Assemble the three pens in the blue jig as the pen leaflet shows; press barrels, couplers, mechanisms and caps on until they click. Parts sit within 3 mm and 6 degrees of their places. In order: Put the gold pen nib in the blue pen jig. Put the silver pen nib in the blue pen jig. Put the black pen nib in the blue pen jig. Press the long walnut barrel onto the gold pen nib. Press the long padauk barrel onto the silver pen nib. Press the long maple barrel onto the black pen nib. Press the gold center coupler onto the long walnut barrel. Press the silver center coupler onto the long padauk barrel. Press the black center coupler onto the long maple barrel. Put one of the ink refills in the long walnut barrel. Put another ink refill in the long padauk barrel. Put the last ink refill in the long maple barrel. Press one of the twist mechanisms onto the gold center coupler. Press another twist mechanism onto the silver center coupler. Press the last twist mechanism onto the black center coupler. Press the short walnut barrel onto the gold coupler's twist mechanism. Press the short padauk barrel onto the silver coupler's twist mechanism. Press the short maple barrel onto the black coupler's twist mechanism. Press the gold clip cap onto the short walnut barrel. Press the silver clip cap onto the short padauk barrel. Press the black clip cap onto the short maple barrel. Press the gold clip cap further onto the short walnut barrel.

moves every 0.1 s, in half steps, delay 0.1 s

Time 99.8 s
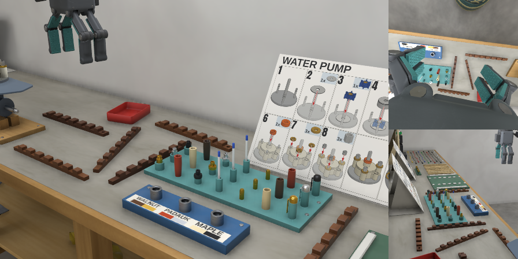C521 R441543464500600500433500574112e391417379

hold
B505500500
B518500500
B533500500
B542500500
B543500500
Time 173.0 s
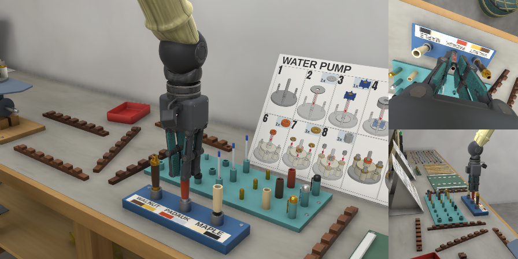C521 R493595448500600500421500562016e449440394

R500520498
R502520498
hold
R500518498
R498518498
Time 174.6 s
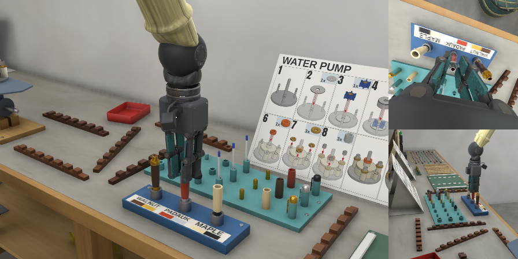C521 R493596448501600500421500562020e449440394

R500492500
R500486500
R498482500
R498474500
R500470502500500500513
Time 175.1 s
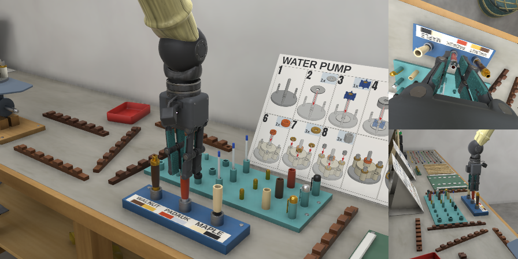C521 R493594448501600500421500562020e448438393

R503476514
R506484528
R509496546
R512504563
R515514579
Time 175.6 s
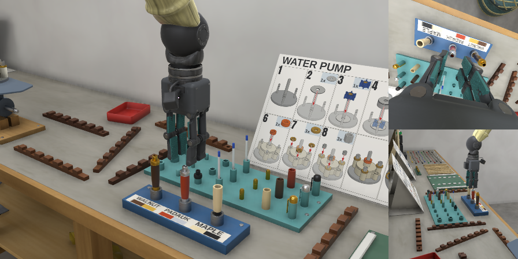C521 R494588454501600500421500562033e446437394

R517520585
R517530585
R515538577
R512546559
R509550542
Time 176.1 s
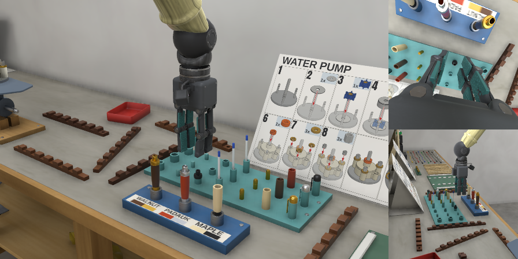C521 R498593473500600500421500561033e449449409

R503546522
R501538510
R500528502
R500522500
R500514498
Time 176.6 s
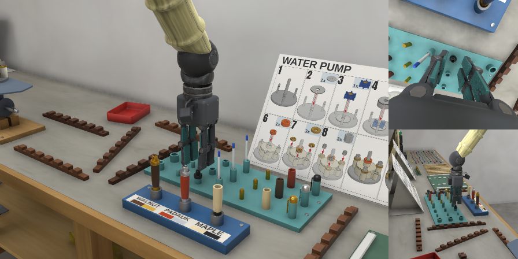C521 R500606482500600500421500562033e452459417

R500508500
hold
R498502500
hold
hold
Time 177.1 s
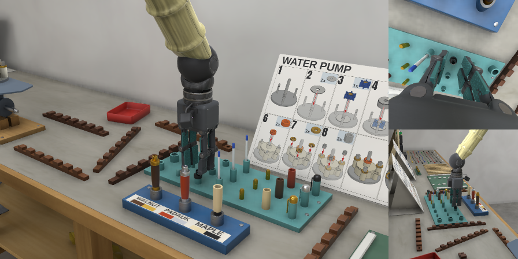C521 R500608481501600500421500562033e453460417

hold
R500510500
R500520500
R500526500e514518501
R500522500e514516499
R498516498500500502500e508512502
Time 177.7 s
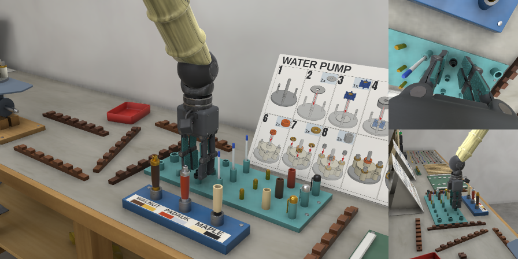C521 R500612482501600500421500561033e454462418

R498508500
hold
hold
R500498500500500500466
hold
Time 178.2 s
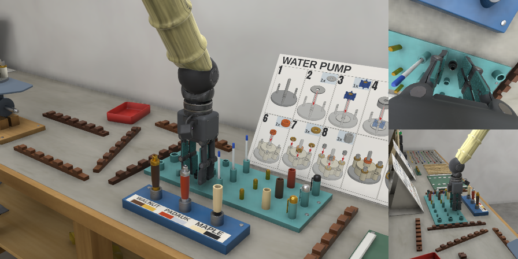C521 R500614481500600500421500561033e455464418

R500500500
hold
hold
R500496500
R500492500
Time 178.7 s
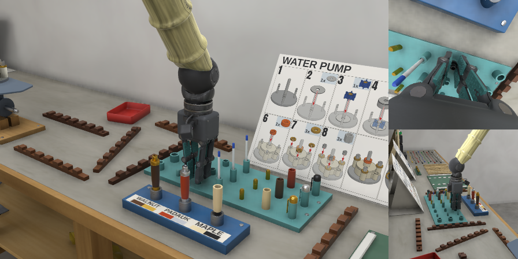C521 R500614481500600500421500561015e455464418

R500484500
R498478500
R498468498
R500458496
R503440488
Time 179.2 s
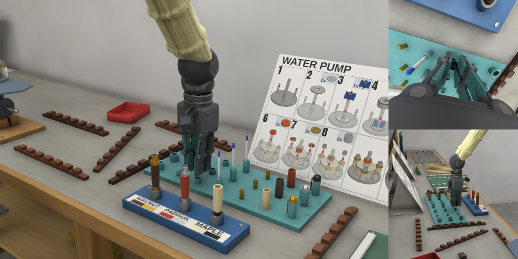C521 R500608481500600500421500561015e454461417

R504426474
R509424451
R514436431
R517456413
R518472401
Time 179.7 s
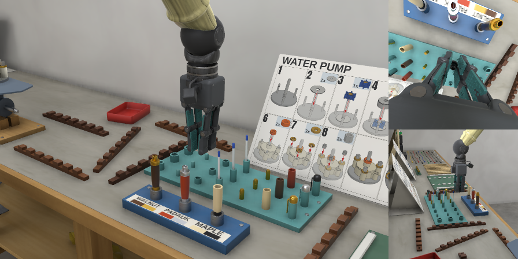C521 R502590469500600501421500561015e451448404

R520484397
R520490401
R517494413
R513498425
R511506445
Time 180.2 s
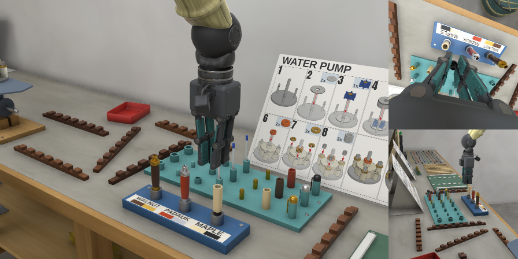C521 R507587443500600501421499561015e453440385

R506512464
R503516482
R502518494
R500514500500500498500
R498508500
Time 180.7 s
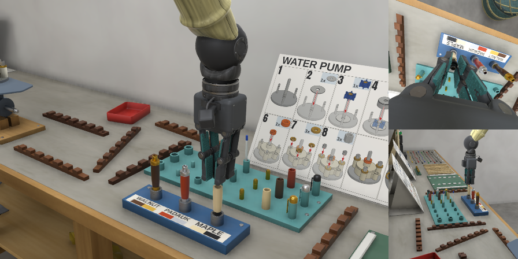C521 R509591436500600500421500561015e456440381

hold
hold
R500500502
hold
hold
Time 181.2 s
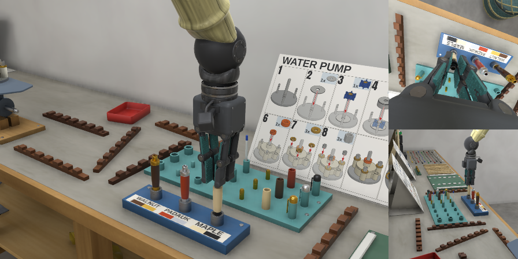C521 R509592436500600500421500561015e456440382

hold
R500504500
R500508500e508506498
R500510500
R500512500
R498512500
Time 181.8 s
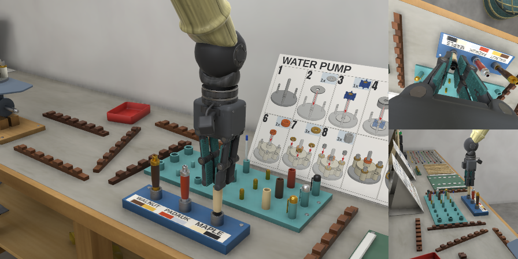C521 R509594436500600500421500561015e457441382

R498512500
R500512498
R500516498
R500520498498500502500
R500520500
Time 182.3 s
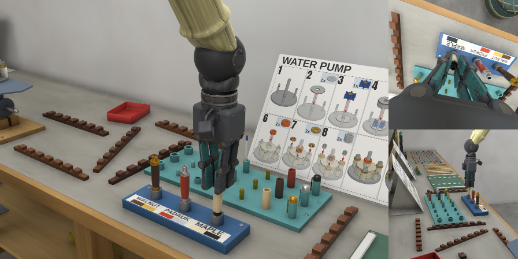C521 R509595436501600501421500561016e458443383

hold
R500518498
hold
hold
R498508498500500500500
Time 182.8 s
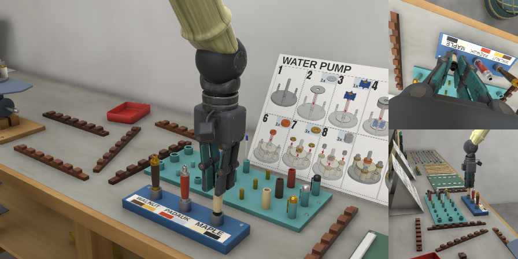C521 R509596436500600500421500561015e458444383

R498504500
R498502500
R498500500500500500510
R498498500500500500506
hold
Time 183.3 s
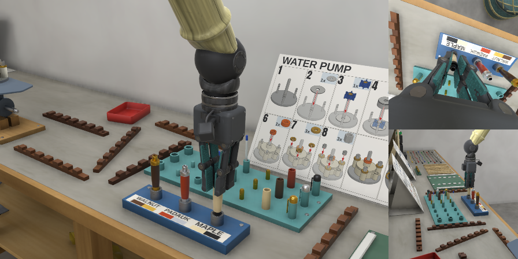C521 R509596436500600500421500561020e458443383

hold
hold
R500498500
R500494500
R500486500
R498480500
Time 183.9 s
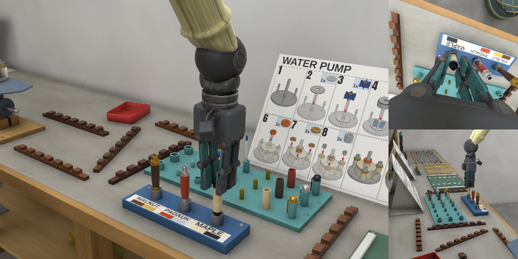C521 R509595436500600500421500561021e458443383

R498472500
R500468504500500500504
R503470518
R504478538
R508486564
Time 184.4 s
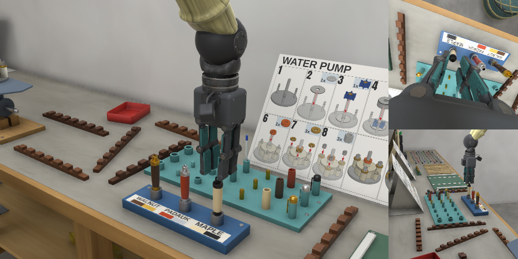C521 R509588437500600500421500561025e455439381

R511492587
R512496601
R513498607
R512502597
R511508583
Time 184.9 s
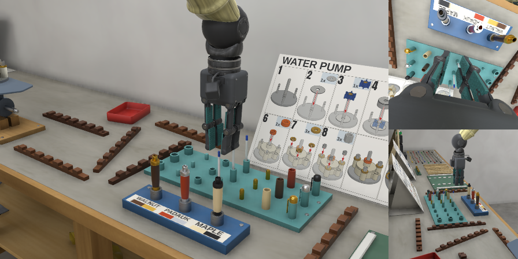C521 R512586463500600500421500561025e455445395

R508512560
R504516540
R501520520
R500518506
R500514500
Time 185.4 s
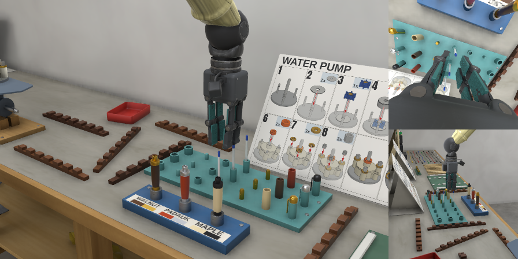C521 R514590475500600500421500561025e456453405

R500508498
hold
hold
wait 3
R500506502
R498512502
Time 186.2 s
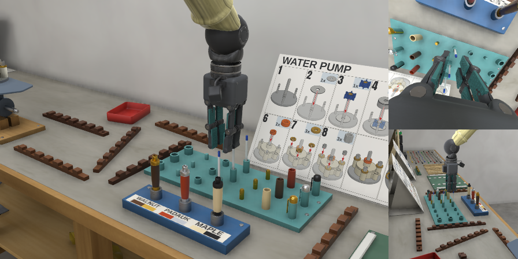C521 R514592475500600500421500561025e456454406

R498516500
R500514500
R500510500
hold
R498502500
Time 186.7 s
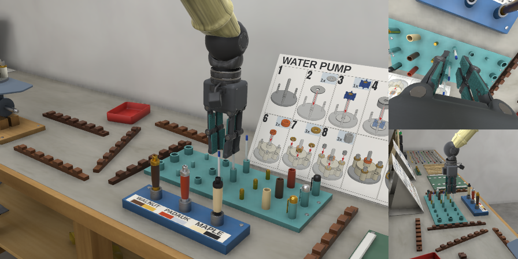C521 R514595475500600500421500561025e457456407

R498500500500500500474
hold
hold
hold
hold
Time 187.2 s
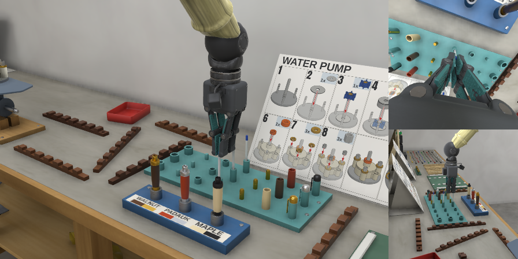C521 R514595475500600500421500561004e457456407

R500496500
R500490500
R500480500
R498472500
R498464500
R498456500e491478483
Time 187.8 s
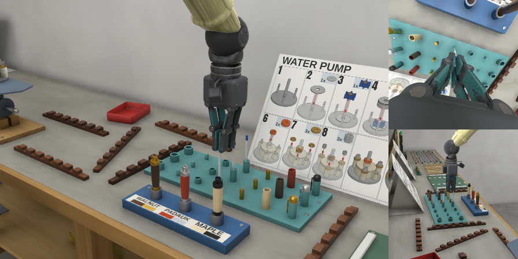C521 R514592475500600500421500561004e456454406

R486450495e485468479
R467444488e471456478
R443438481e454440473
R420436475e442432467
R410438471e438430466
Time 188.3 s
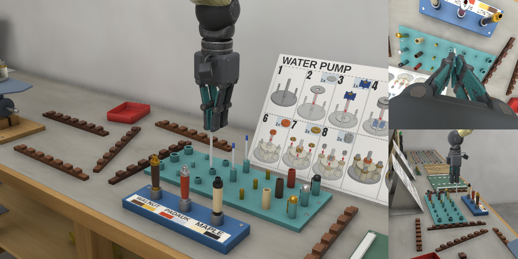C521 R509580473500600501421500561004e449443400

R410444471e438436466
R420454473e444446469
R430466476e450458473
R445480481e465470482
R459494488e477482491
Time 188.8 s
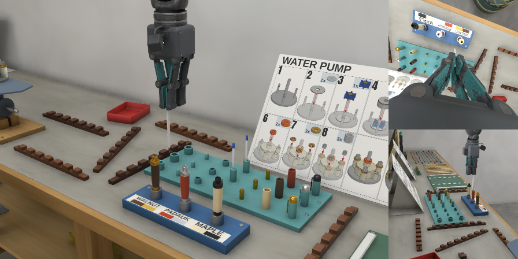C521 R485564465501600501421500561004e433427391

R480508495e494496498
R494518498e504506504
R500516500e506506506
R500508500e504502504
hold
